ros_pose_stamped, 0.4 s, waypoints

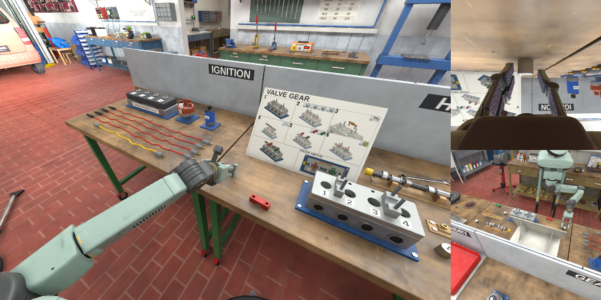R 708 172 36, 81 -14 -56, 18 98 0, 46. Base. Head 18 38. Camera 238 27 505, 75 24 -62, 31 -95 0
pose: {position: {x: 0.7082, y: 0.1719, z: 0.0356}, orientation: {x: 0.078, y: 0.881, z: -0.041, w: 0.465}}
gripper: {position: 0.0455}
base: {forward: 0.0000, left: 0.0000, turn_left: 0.000}
head: {pan: 0.315, tilt: 0.663}

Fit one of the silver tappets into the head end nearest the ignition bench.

pose: {position: {x: 0.7107, y: 0.1722, z: 0.0593}, orientation: {x: 0.131, y: 0.953, z: -0.010, w: 0.274}}
base: {forward: 0.0000, left: -0.0001, turn_left: 0.000}
